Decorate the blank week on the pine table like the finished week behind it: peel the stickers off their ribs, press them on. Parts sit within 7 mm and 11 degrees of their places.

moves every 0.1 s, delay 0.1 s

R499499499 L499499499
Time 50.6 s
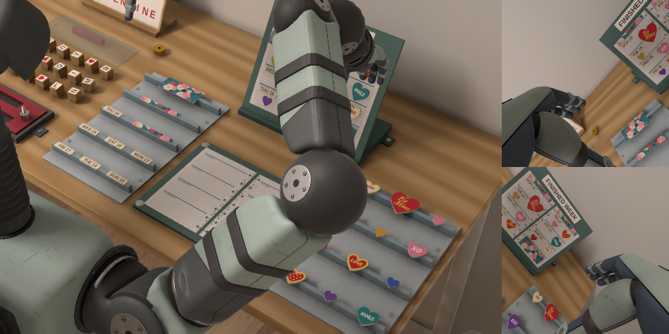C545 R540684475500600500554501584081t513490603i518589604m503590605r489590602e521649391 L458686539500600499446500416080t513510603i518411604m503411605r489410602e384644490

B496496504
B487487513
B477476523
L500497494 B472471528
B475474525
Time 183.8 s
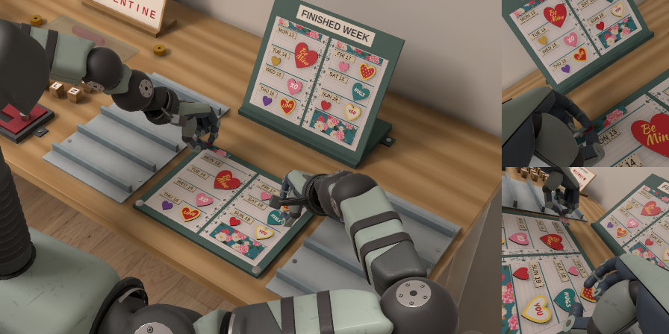C545 R518746472462592505497494600013t514521591i514558591m506537562r492534555e550687377 L485745510531593478442500418002t515473591i516454592m505464558r492465551e392671493

R544499490497498499500 L539498477
R544499490497498499500 L539499477
R543500491 L538500477
R541500491498499500500 L535503478
R536500492498498500500 L531506480500500499500
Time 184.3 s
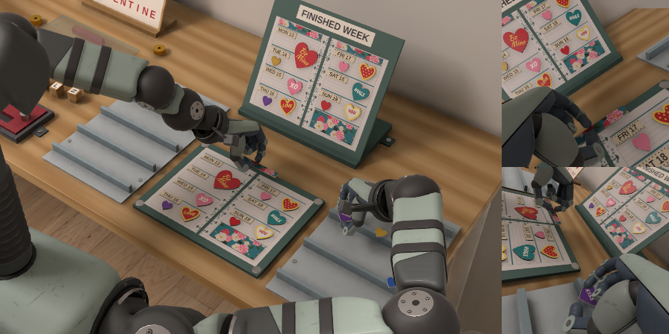C545 R543746466462592500494498600013t514521591i514558591m506537562r492534555e550687375 L507745498531593478442500418002t515473591i516454592m505464558r492465551e414671487

R526499494 L523509486
R516500496499499499500 L514510492
R506500498499500499500 L505506496
hold
hold
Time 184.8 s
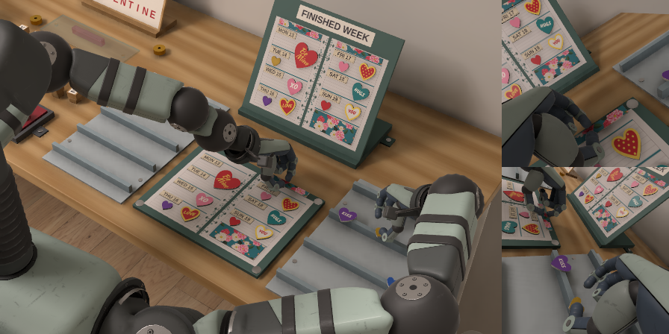C545 R556747464462592497492500600013t514521591i514558591m506537562r492534555e550686378 L518749491531592478442500418002t515473591i516454592m505464558r492465551e425675482

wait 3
L498499500
hold
L498499500
hold
hold
R499504500500501500500 L499504500
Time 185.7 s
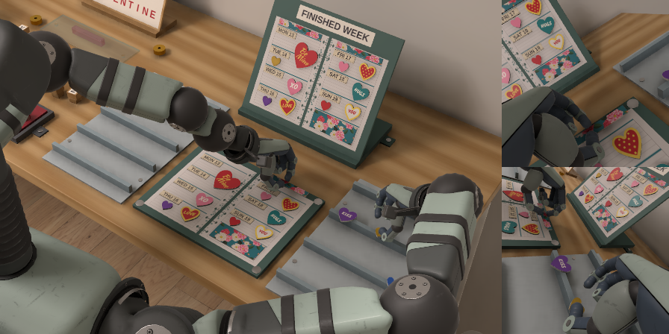C545 R556746464462592497492500600013t514521591i514558591m506537562r492534555e550686378 L518749492531592478442500418002t515473591i516454592m505464558r492465551e424675482

R499508500500502500500e502508501 L499508500
R499509499 L499508500500501500500
R500507499 L499506500
R499503500 L499503500
R498501500 L499501500
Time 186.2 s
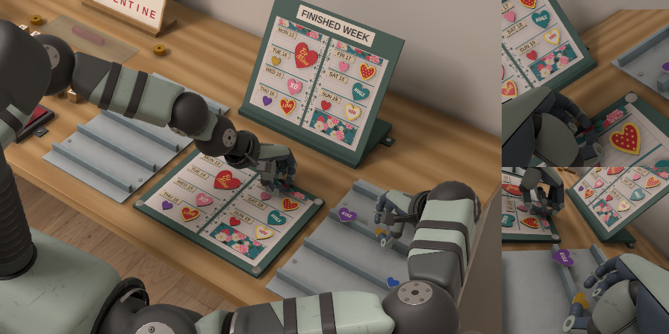C545 R556750464462592497494500600013t514521591i514558591m506537562r492534555e550688378 L518753492531592477441500419002t515473591i516454592m505464558r492465551e425677483

L498500499
R499500499 L498500499
hold
Rt501502499i500498500 Li500502500
Rt501505499i501495500 Lt500499500i500501500
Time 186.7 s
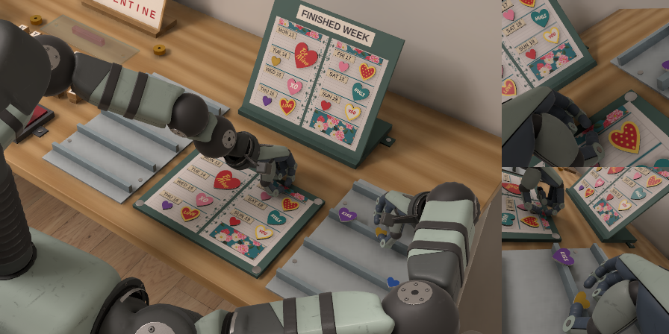C545 R556751464462592498494500600013t514521591i514558591m506537562r492534555e550689378 L518753492531592477441500419002t515473591i516454592m505464558r492465551e425677483

Lt500501500i500499500
Rt500502500i500495500
Rt500498500i500495500 Lt500502500
Ri500495500 Lt500503500i499495500m500500502r500500502
Lt500501500i499495500r500501503
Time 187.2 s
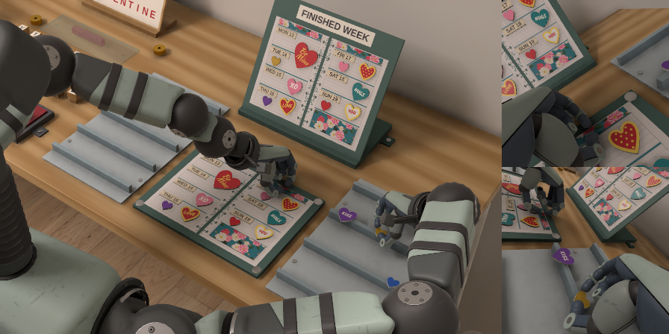C545 R556751464462592498494500600008t514523590i515551592m506537562r492534555e550689378 L518753492531592477441500419003t514475590i516453592m505464558r492465551e425677483

Rt500502499i500499499r500500499
Rm500500498r500500498 Lm500500502
Rt500504499i500498498m500500497
Rr500500498 Lt500499500
Rt500502500m500500498 Lt500498500m500500501r500500501
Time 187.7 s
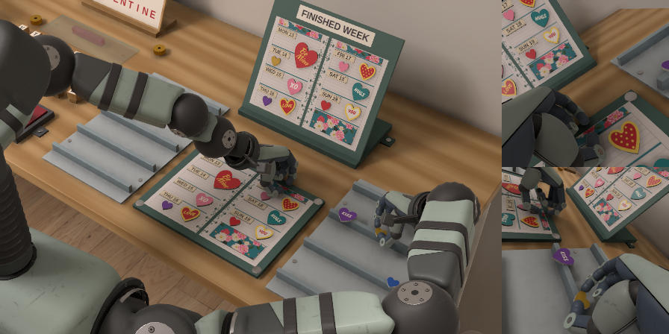C545 R556751464462592497494500600007t514524590i515551592m506537559r492534553e550689378 L518753492531592477441500419006t514475590i515448592m505464561r492466554e425677483

Rr500501498
Ri501497499m500500499 L499498500m500499501
L500496500501500500500
R499499500 L504495503505498497500e504503499
R498497500 L507497505508496494500
R498495499 L505500504506496495500
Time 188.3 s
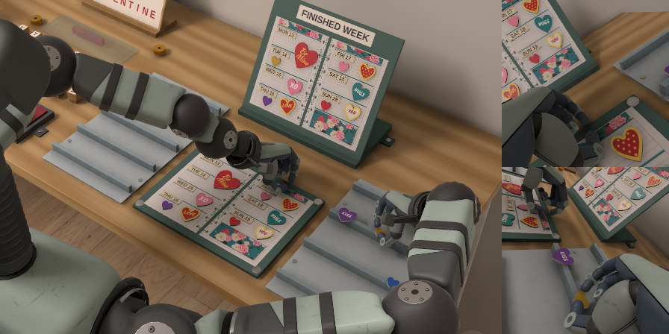C545 R556750464462592497494500600007t515524591i516551592m506537558r492535551e550688378 L519752493534592482443505418005t515473591i515448592m505463562r492466555e426677483

R499493499 L501502501
R499492499 L498502499
R499491500
hold
L499500499
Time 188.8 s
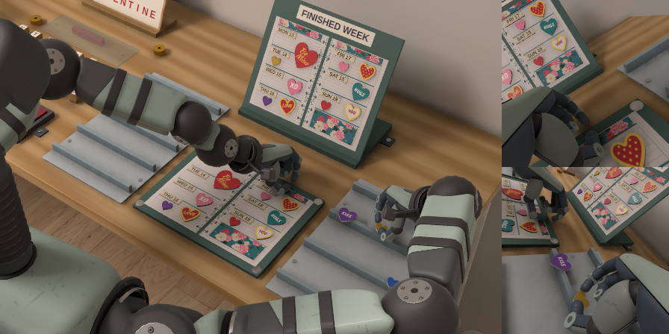C545 R556747464462592498494500600007t515524591i516551592m506537558r492535551e550687378 L520753494537592487446510417005t515473590i515448592m505463562r492466555e427679482

L499501499
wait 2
R493498502 L498497500
R486496505 L498493501t500503501i500498500
R475496510 L494487504
R465496514 L488484508t500502500
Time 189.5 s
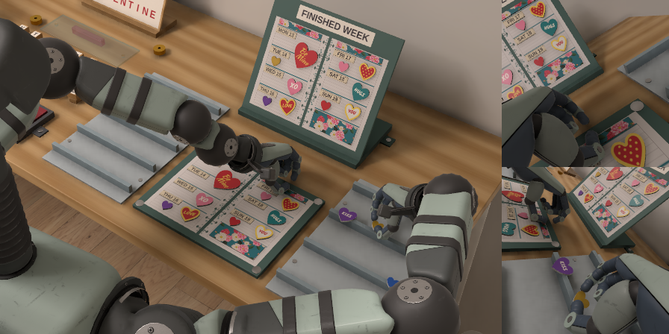C545 R553747465462592497494500600007t515524591i516551592m506537558r492535551e550687378 L520752494537592487446510417005t515473590i515448592m505463562r492466555e427678482

R457497518 L478485517499501500500
R454498520500499499500 L469488524
R453499521e499499518 L463492530499501501500
R453500520 L460496532498500502500
R454500519 L459498533
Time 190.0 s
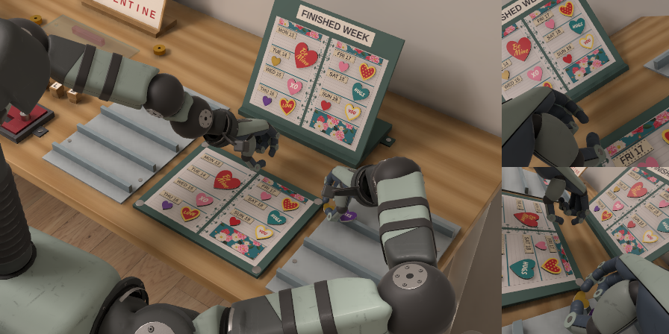C545 R532746474463593497493500600007t515524591i516551592m506537558r492535551e549685383 L508746504536592485445508417008t514475590i515446592m505463562r492466555e413673488

R453499520500499500500 L459499533498501501500
R453499520 L459500533e462506513
R453499520501499500500 L459500534499501501500
R454499520 L459500534498501502500
R453499520 L459499533
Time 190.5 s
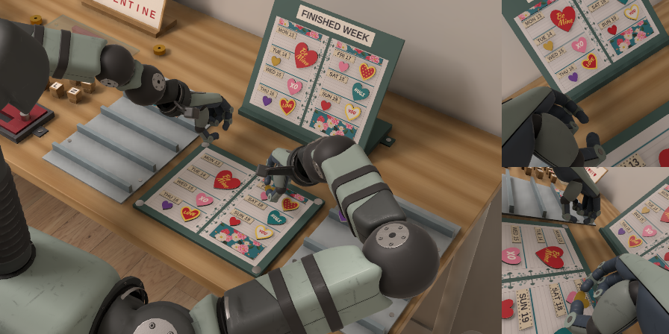C545 R507746485463593497492500600007t515524591i516551592m506537558r492535551e546682397 L486746521534592482444505418008t514475590i515446592m505463562r492466555e393673494

R453499520500499500500 L459499533498500501500
R454501519e483499536 L459500533498500501500
R457503518e482503535 L462500531
R462505516 L467500526499501501500
R472507512 L476499519
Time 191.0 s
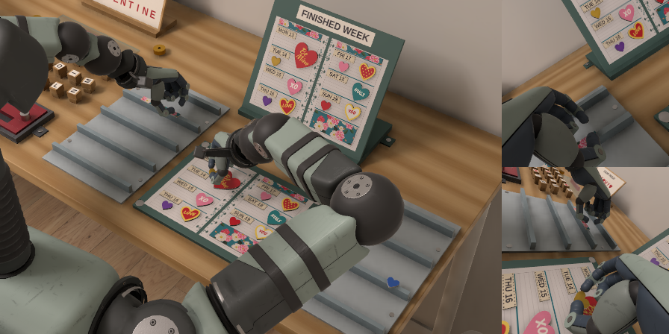C545 R483747496463593496491501600007t515524591i516551592m506537558r492535551e537680415 L465746539532592479443501418008t514475590i515446592m505463562r492466555e377675496

R483507507 L485498512
R493505502 L493499505
hold
hold
R500499499500499500500
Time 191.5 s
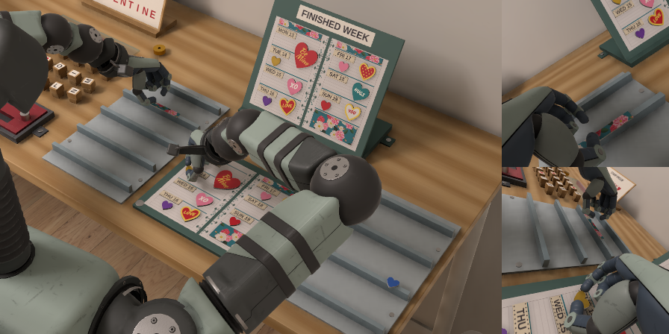C545 R475750500463593496491500600007t515524591i516551592m506537558r492535551e533681422 L457746545531592478442500418008t514475590i515446592m505463562r492466555e374676496

hold
hold
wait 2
R501499498 L501499498
L501499497
hold
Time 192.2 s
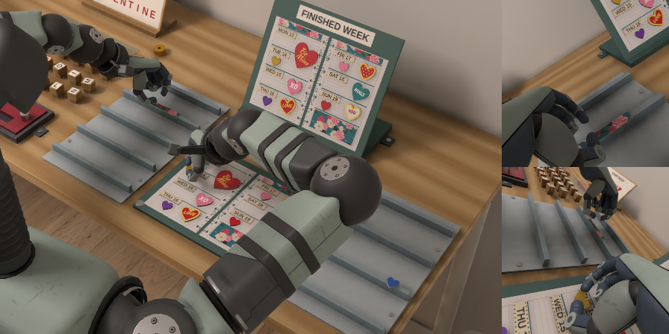C545 R475749500463593496490501599007t515524591i516551592m506537558r492535551e533681422 L458746545531592478442500418008t514475590i515446592m505463562r492466555e374676496

hold
hold
R500504499500502501500 L500504499
R500508499500503501500 L500509498
R500509499500502500500 L501510498
R500506499 L500507499
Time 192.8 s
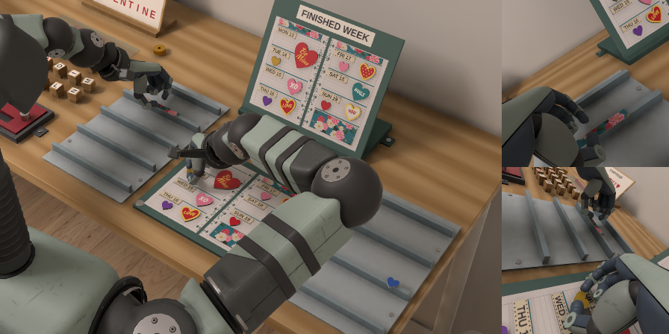C545 R475752500462592497493501600007t515524591i516551592m506537558r492535551e533682422 L458748544531592478442500418008t514475590i515446592m505463562r492466555e374677496

R500503498500501500500 L500504499
R500501498
hold
hold
Rt500501499i500499500 Lt500497500i500504500
Rt501500500i500499500 Lt500495500i500506500
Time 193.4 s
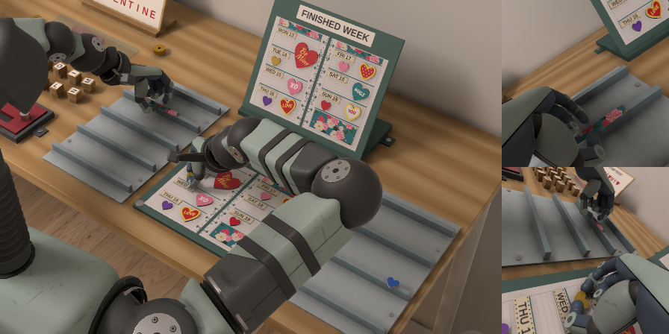C545 R475753499462592497494501600007t515524591i516551592m506537558r492535551e533683422 L458750544531592478442500418008t514475590i515446592m505463562r492466555e374678497

Rt500499500i500501500 Li501506500
Li501506499
Rt499498500i500502500 Lt500503500i501506499
R500500500t499497500i499505500m500500502r500500502 Lt500502499i500501499
Rt500499500m500500503r500499503 L500500499t500499499i500503498m500500499r500500499
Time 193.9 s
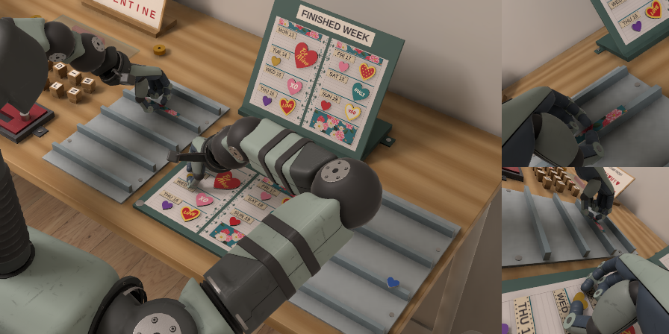C545 R475753499462592497494501600009t515523591i516552592m506537558r492535551e533683423 L458750544531592478442500418002t514472591i516453593m505463562r492466555e374678496

Rt500501500m500500503r500499503 Li500502498m500500497r500500498
Rm499500503 Lt500497499
Rr500500501 Lm500500497r500500498
Rr500500501 Li501503499
Lr500499498
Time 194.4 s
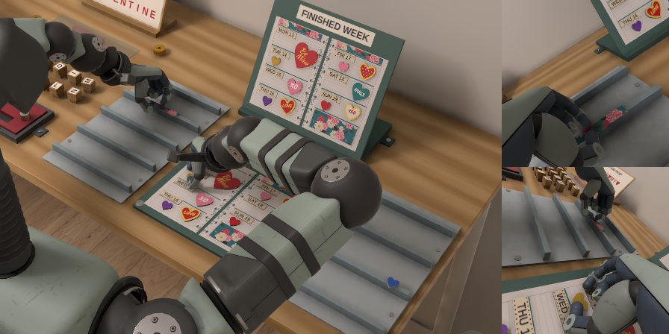C545 R475753500462593497494501600011t514523591i515556592m505537562r492534555e533683423 L458750544531592478442500418002t514473590i516453592m506463559r492466553e374678497

R500498499 Lm500500499
R500497499
R499496502504501500500
R498496509509504500500 L500498499
R499498510510504501500 L500496499
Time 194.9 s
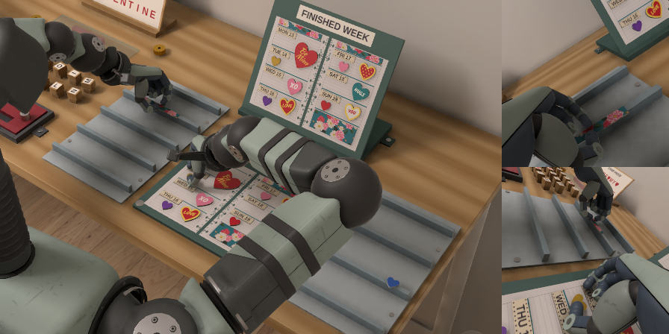C545 R475752500462593499494499600011t514523591i515556592m505537562r492534555e533683422 L458750544531592478442500418002t514473590i516454592m506463557r492465551e374678497

R499501505 L499494499
R500502500 L499493499
R500501498 L500492499
R500501498 L500493499
hold
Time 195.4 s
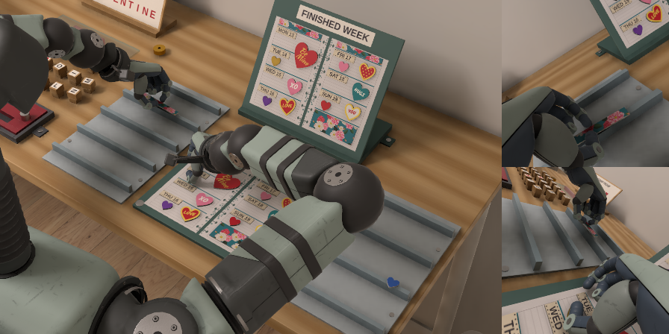C545 R474753503461592508498490599011t514523591i515556592m505537562r492534555e534685422 L458747545531592478442500418002t514473590i516454592m506463557r492465551e374677496

R500501499 L500498499
R500501499t500500499
hold
R500501499
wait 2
R500496499t500499501 L502498496
R501492498t499497501i499502499 L505496493
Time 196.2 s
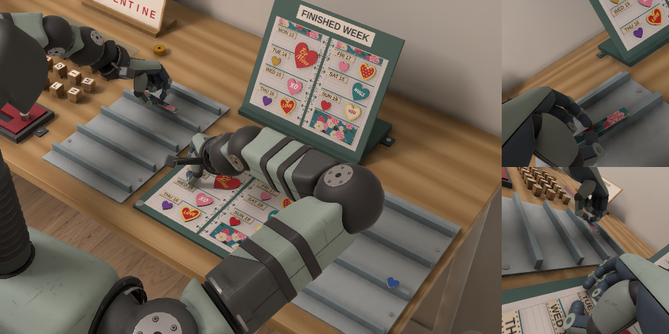C545 R474753503461592508498490599011t515523590i515556592m505537562r492534555e534685422 L458746545531592478442500418002t514473590i516454592m506463557r492465551e374676496

R504485495t499494501i499505500 L510495489
R508480489500501499500t499492501i499508500 L514496484e507500501
R516476480499501499500t498490501i499510500 L517497481
R523474472499502499500t498493500e515489468 L518498480
R529475467498502499500t499496499 L520499479t502497499
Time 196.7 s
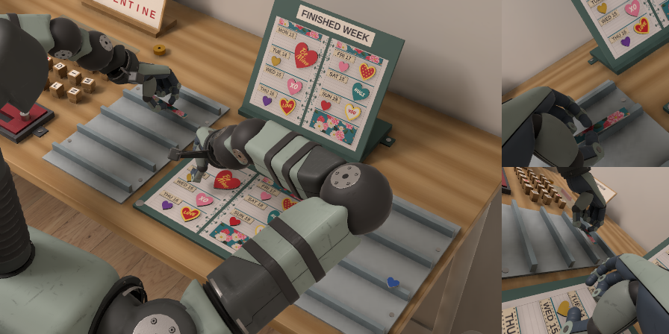C545 R478745499462592508499491600023t513514591i513564592m505537562r492534555e536680416 L464745539531592478442500418002t514473590i516454592m506463557r492465551e376675496

R532478464498502499500 L520499478
R532481463498502499500 L519499479
R531482463498502498500 L518499480
R532482463497502498500 L518499479
R532483463497502499500 L519499480
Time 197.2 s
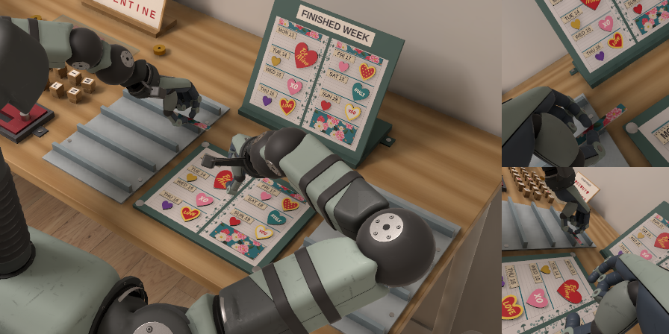C545 R495734481465593507503493600029t512511591i513568592m505537562r492534555e545676393 L474745528531592478442500418002t516473591i516454592m506463557r492465551e383673495

R532484464498503499500 L519499480
R532485464498503498500e504514460 L519499479
R531486463497502498500 L518499479
R530487464497502499500 L518501480
R529488466498502499500 L517504482
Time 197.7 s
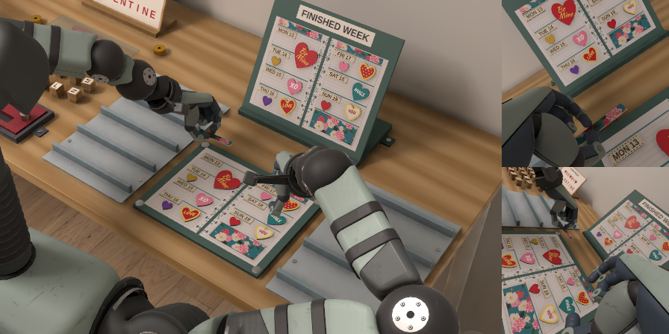C545 R512726461467594505507497600029t512511591i513568592m505537562r492534555e548682369 L485745517531592478442500418002t516473591i516454592m506463557r492465551e392671493

R526491470498502498500 L515506484
R518494478 L510508488
R510496486 L505510492
R504498494499500500500 L501507496
hold
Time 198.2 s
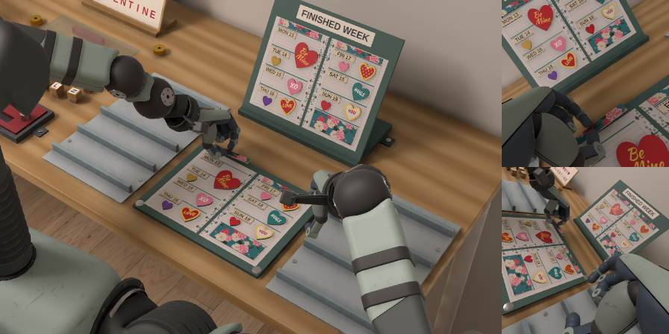C545 R525722448469595503510500600029t512511591i513568592m505537562r492534555e547690357 L492749510531592478442500418002t516473591i516454592m506463557r492465551e400672492

hold
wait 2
L499499500
R498499500 L498499501
hold
hold
